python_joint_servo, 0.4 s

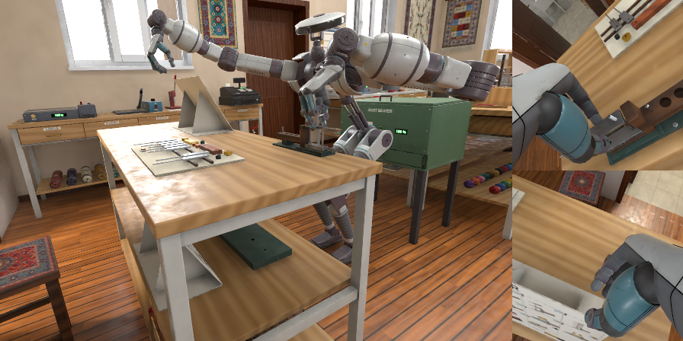R joints 141 40 -74 51 -86 108 -164, 853 -383 1149, -51 19 -84, 86 11 -50, 30, tips 21 33 153, 30 83 154, 6 83 154. L joints -2 78 52 127 62 -81 31, 573 550 914, -3 17 -98, -99 -14 1, 8, tips 22 -38 153, 23 -77 155, 9 -55 78. Torso joints 277. Camera 1108 1272 1034, -39 -88 -29, -91 42 -4
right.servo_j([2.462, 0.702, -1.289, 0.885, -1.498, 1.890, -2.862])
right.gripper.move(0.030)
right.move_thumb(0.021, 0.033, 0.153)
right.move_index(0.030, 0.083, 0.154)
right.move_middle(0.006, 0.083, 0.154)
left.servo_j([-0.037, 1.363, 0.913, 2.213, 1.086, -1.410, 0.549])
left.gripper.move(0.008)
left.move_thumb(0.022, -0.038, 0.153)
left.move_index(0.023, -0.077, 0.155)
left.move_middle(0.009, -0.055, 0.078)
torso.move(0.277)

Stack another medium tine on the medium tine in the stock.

right.gripper.move(0.029)
left.servo_j([-0.039, 1.359, 0.907, 2.217, 1.079, -1.406, 0.551])
left.gripper.move(0.000)
left.move_thumb(0.023, -0.051, 0.149)
left.move_index(0.025, -0.063, 0.151)
